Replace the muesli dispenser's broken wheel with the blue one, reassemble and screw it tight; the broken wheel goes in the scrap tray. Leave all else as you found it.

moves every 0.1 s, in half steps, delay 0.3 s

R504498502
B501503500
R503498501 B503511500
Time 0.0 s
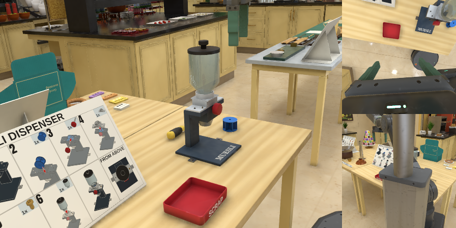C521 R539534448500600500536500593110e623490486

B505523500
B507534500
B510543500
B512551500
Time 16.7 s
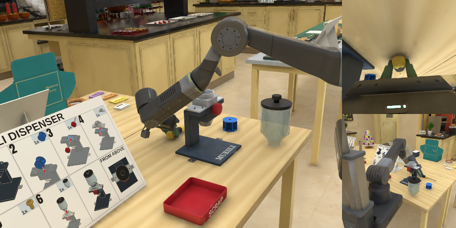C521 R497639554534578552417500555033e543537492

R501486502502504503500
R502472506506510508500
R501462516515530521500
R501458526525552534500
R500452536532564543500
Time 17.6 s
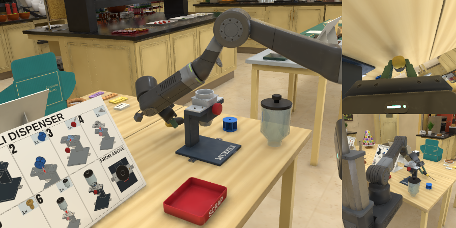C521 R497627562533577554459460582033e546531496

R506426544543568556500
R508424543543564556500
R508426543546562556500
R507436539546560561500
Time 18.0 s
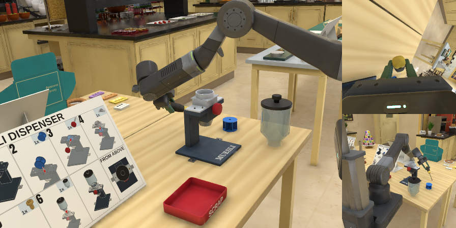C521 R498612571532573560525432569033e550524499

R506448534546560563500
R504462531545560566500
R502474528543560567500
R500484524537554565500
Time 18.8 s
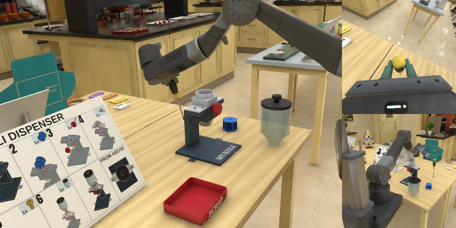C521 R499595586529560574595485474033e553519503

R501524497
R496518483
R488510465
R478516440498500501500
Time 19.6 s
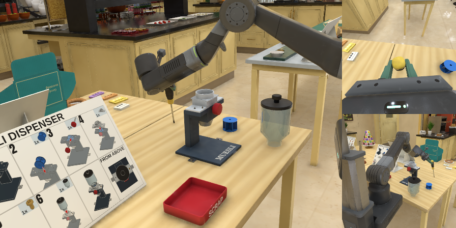C521 R494601576529558576593501464033e549523497

R482548445494500502500
R487538463
R493526478
R499514491
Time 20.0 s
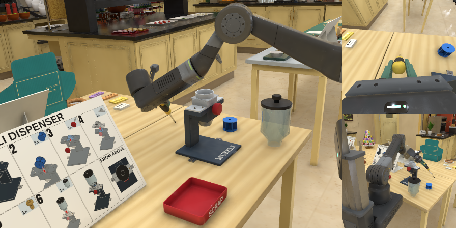C521 R488613561529560575593500464032e545530489

R501504497497500502500
hold
hold
R503486498492500503500
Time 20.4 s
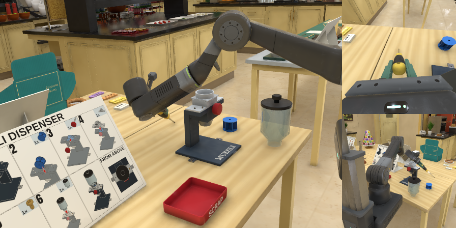C521 R487616558529560574593500463031e543533488

R507470495487500506500
R517448493476500511500
R527434489464500515500
R531422486456500518500
R533424485452500518500
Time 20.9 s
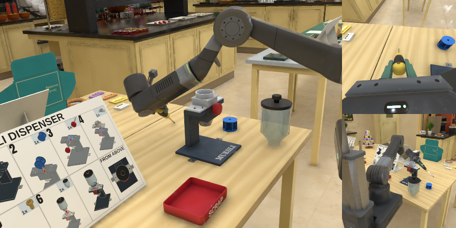C521 R488612557527566570593500464031e547524488

R528442484446500520500
R522464483444500521500
R515480483447500519500
R510490483454500517500
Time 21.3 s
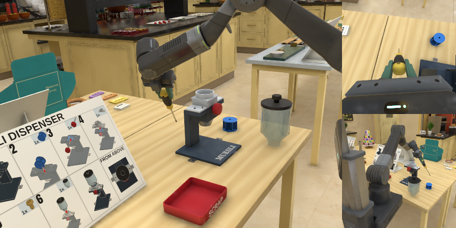C521 R495597554516589543593500464031e560503492

R507500486464500515500
R505506489475500510500
R503518493
R502528499
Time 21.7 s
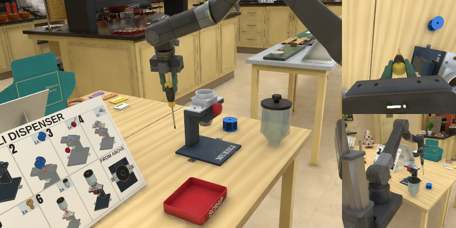C521 R497594551503600508593500464031e566497499

R502530499500500500500
R502524499
R503514498
hold
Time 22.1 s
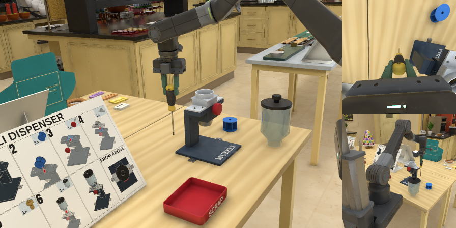C521 R497598550500600500593500464031e565500501

hold
hold
hold
R504484499500502500500
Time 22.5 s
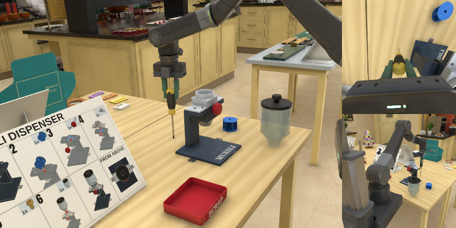C521 R497600550500600500593500464031e565500501

R509456499
R518414502500506500500
R529386507500510500500
R540376509500514500500
R549378508500518500500
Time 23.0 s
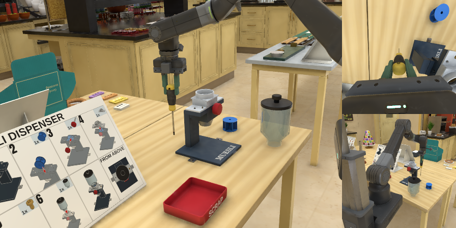C521 R499591550500600500592500462031e569495500

R562384502500524500500
R575394493500526500500
R586412473500528500500
R592434454499528498500
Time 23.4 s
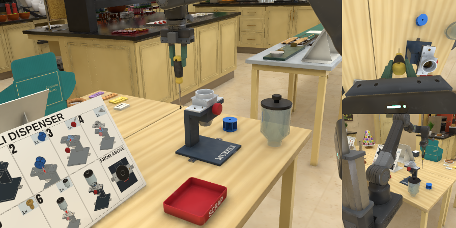C521 R510565551500600500586501449031e581482497

R586464441499524498500
R574490438500518500500
R551506451500512500500
R531508467499506498500
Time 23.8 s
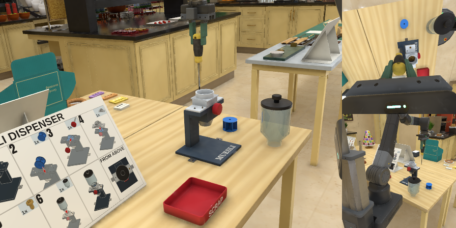C521 R528550543499600500574500433031e600468488

R513506484
R505502494
hold
hold
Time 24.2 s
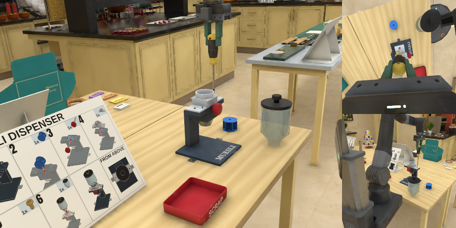C521 R536552536500600500570500429031e607464483

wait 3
R500504500
R500508500
R502510499
R502510499501502502500
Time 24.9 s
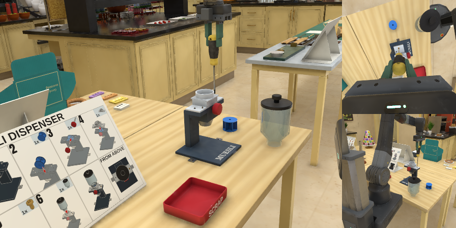C521 R536553536500600500570500429031e606465483

R502510499
R502508499
hold
hold
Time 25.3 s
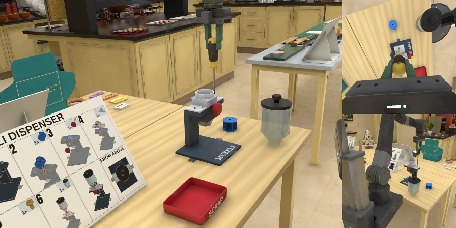C521 R536555535500600500570500428031e606465484

R500506500503456501500
R500506500503412501500
R500504500500392500500
R500504500500384500500
R499504498500382500500
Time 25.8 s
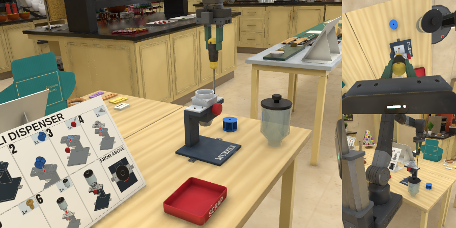C521 R536555535500600500584500446031e606465484

R501504497503382501500
R501504497501380502500
R502504499500380500500
R499504498500382500500
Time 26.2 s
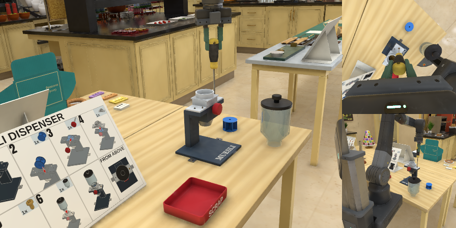C521 R535555535500600500596500528031e605465484

R501504497500382500500
R501504497501380502500
R501504497501380502500
R501504497500382500500
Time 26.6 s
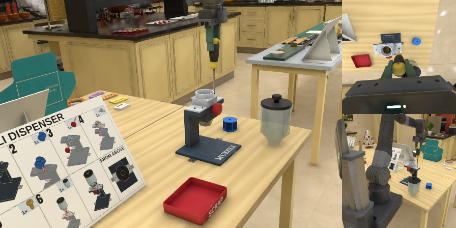C521 R535555535500600500538500593031e605465484

R501504497500382500500
R503504498501382502500
R503504498501380502500
R502504499500380500500
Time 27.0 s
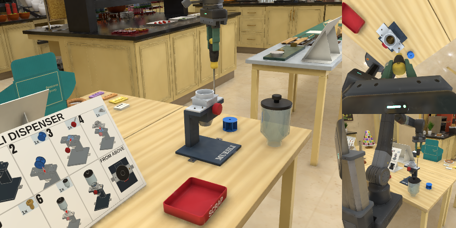C521 R535555535500600500452500588031e605465484

R502504499500382500500
R503504498501382502500
R503504498501382502500
R502504499500388500500
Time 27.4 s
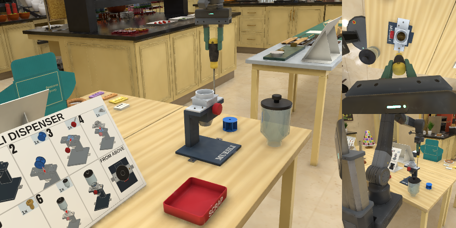C521 R535555535500600500401500517031e606465483

R501504502500400500500
R502498499500438500500
R502492499500486500500
R502492499500544500500
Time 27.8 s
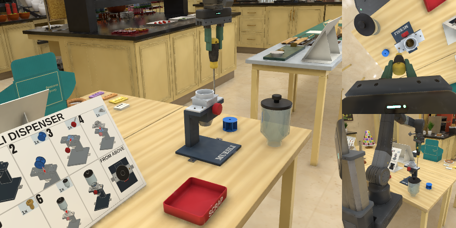C521 R536555535500600500422500437031e606465483

R502494499501590502500
R501498497501612502500
R501498497500616500500
R501498497500618500500
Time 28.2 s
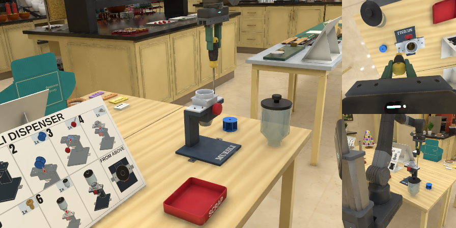C521 R536554535500600500418500442031e606465483

R502498499500618500500
R502498499500618500500
R500498500498618501500
R500498500500618500500
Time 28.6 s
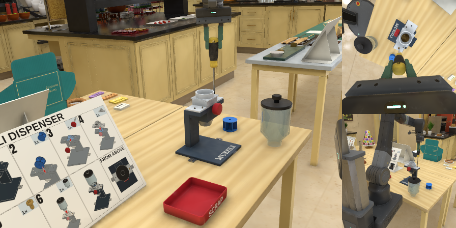C521 R535554535500600501404500527031e606465483

R502498499500618500500
R502498499500618500500
R503498501500618500500
R503498501500618500500
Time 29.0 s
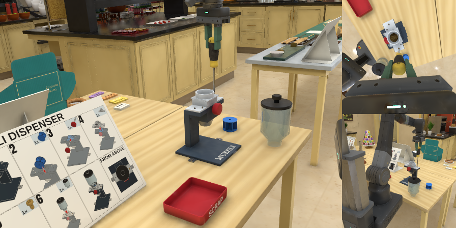C521 R535554535500600500460500592031e606465483

R503498501501618502500
R503498501501618502500
R503498501498616501500
R502498499498616501500
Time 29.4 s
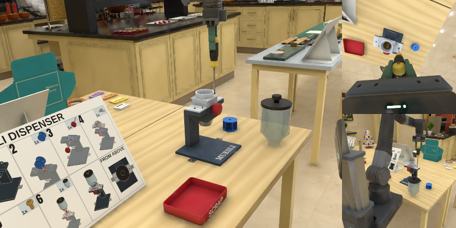C521 R535554535500600500547500588031e606465483

R503498498500618500500
R503498498500618500500
R504498499500618500500
R504498499501618502500
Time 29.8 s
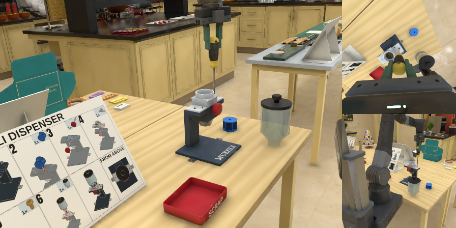C521 R535554536500600500598500520031e606465484

R503498498501608502500
R503504498500566500500
R502510499500522500500
R502508499
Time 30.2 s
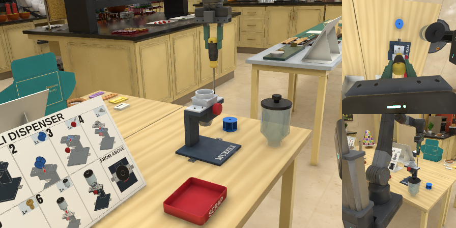C521 R536554536500600500577501437031e606465483

hold
R502504499500500500500
hold
R502504499500492500500
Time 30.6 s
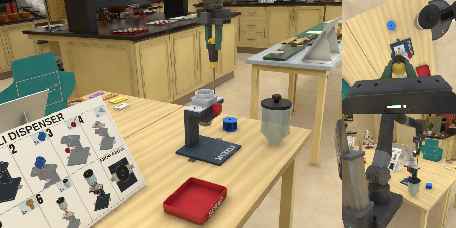C521 R536555535500600500564500423031e606465484

R502504499500452500500
R500504500500408500500
R500504500500386500500
R500504500500380500500
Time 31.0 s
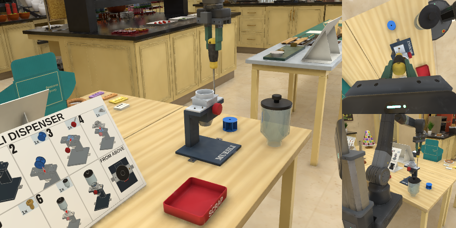C521 R536555535500600500569500427031e606465484

R500504500500380500500
R500504500500380500500
R502504499501380502500
R501504497501380502500
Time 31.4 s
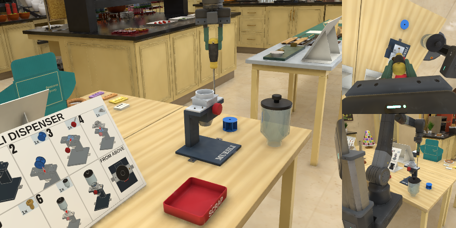C521 R535555536500600500600500502031e605465484

R501504497503380501500
R499504498502380499500
R502504499500380500500
R502504499500380500500
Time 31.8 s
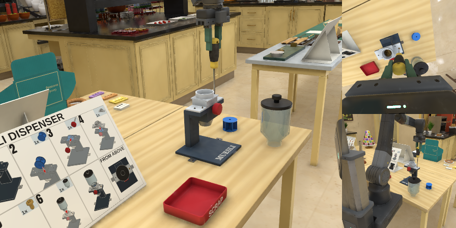C521 R535555535500600500561500579031e606465484

R502504499501380502500
R502504499503380501500
R502504499503380501500
R502504499501380502500
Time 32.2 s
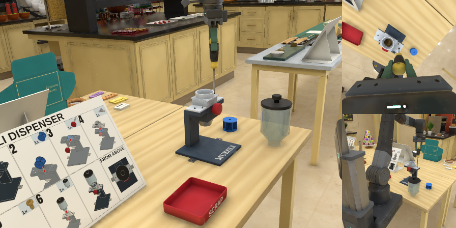C521 R535555535500600500477500597031e605465484

R502504499501378502500
R502504499501378502500
R502504499501380502500
R503504501501380502500
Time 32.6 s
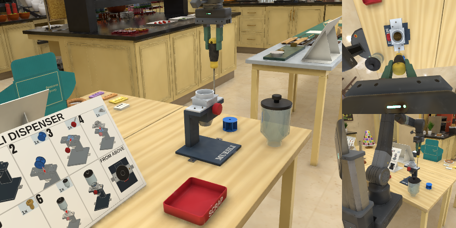C521 R535555535500600500410500543031e606465483

R503504501501382502500
R502504499501392502500
R502498499500432500500
R500492500500482500500
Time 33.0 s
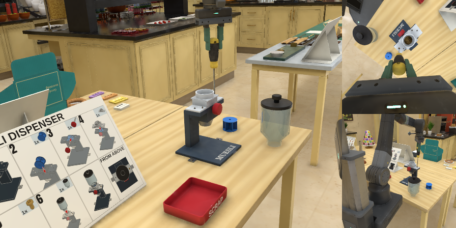C521 R536555535500600500410500456031e606465483

R502492499500542500500
R502494499501590502500
R501498497500610500500
R501498497500616500500
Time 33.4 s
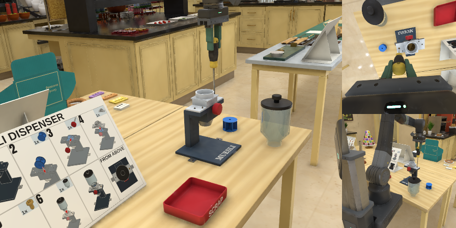C521 R536554535500600500430500429031e606465483

R501498497500618500500
R502498499500618500500
R500498500500618500500
R500498500500618500500
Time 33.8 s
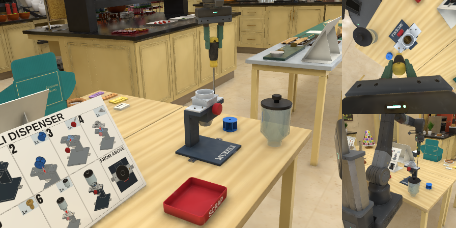C521 R535554535500600500400500504031e606465483

R502498499500618500500
R502498499500618500500
R502498499500618500500
R503498501500618500500
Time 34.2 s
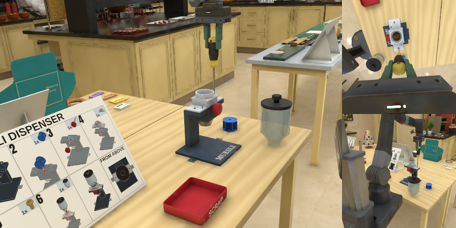C521 R535554535500600500441500581031e606465483

R503498501500618500500
R503498501501618502500
R503498501501618502500
R503498501498616501500
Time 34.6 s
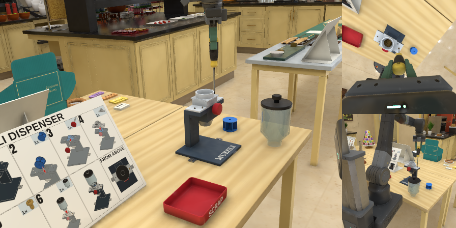C521 R535554535500600500526500597031e606465483

R502498499498618501500
R503498498500618500500
R504498499500618500500
R504498499501618502500
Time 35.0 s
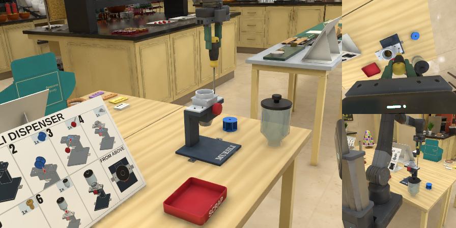C521 R535554536500600500591500541031e606465484

R503498498501616502500
R503498498500606500500
R503504498500566500500
R502510499500524500500
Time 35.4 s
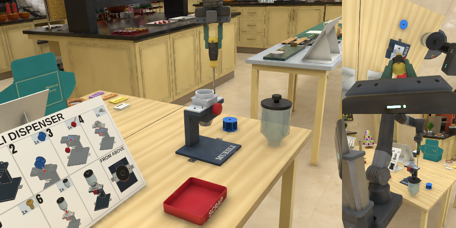C521 R536554536500600500589500454031e606465483

hold
R502506499
hold
hold
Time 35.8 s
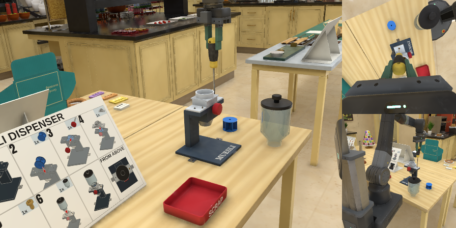C521 R536555535500600500564500423031e606465484

R502504499500452500500
R501504502500404500500
R501504502500384500500
R500504500500380500500
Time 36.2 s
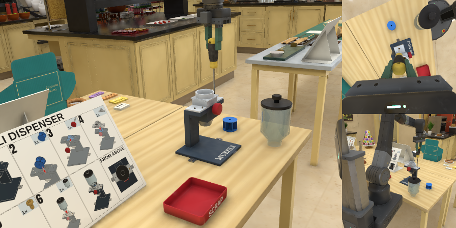C521 R536555535500600500574500432031e606465484

R500504500502380499500
R499504498502380499500
R502504499502380499500
R502504499501380502500
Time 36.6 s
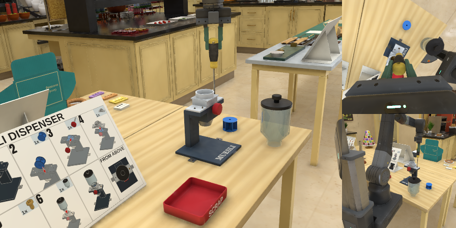C521 R535555536500600500599500513031e606465484

R502504499500380500500
R500504500502380499500
R502504499503380501500
R502504499503380501500
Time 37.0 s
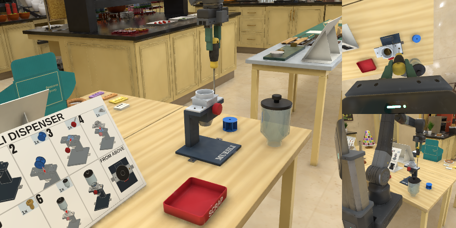C521 R535555535500600500552501585031e606465484

R502504499503380501500
R502504499503380501500
R502504499503380501500
R503504501503378501500
